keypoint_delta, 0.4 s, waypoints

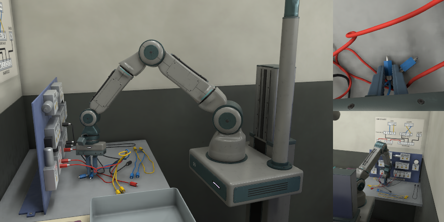R -309 529 1169, -1 99 -12, -100 0 8, 13. Base. Camera 555, 0 23 97, 100 1 0

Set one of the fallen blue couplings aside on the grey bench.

R510478501487500500512500498 B500500500
